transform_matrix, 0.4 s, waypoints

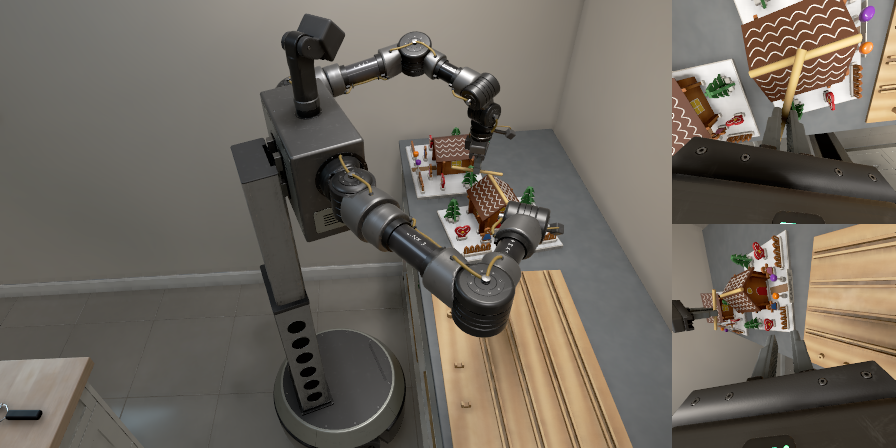R 462 -328 267, 32 56 -77, -2 -80 -59, 19. L 579 30 214, 0 0 -100, -65 -76 0, 9. Base. Camera -169 -1077 1189, 17 72 -67, 94 -31 -10
right matrix: 0.947 -0.024 0.320 0.462 -0.208 -0.804 0.556 -0.328 0.244 -0.594 -0.767 0.267; gripper: 0.019
left matrix: 0.758 -0.652 -0.002 0.579 -0.652 -0.758 -0.002 0.030 0.000 0.003 -1.000 0.214; gripper: 0.009
base: 0.000 0.000 0.000

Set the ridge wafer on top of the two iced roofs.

right matrix: 0.947 -0.024 0.321 0.462 -0.209 -0.804 0.557 -0.330 0.244 -0.594 -0.766 0.267
left matrix: 0.752 -0.659 -0.003 0.578 -0.659 -0.752 0.001 0.028 -0.002 0.001 -1.000 0.214; gripper: 0.008
base: 0.000 0.000 0.031
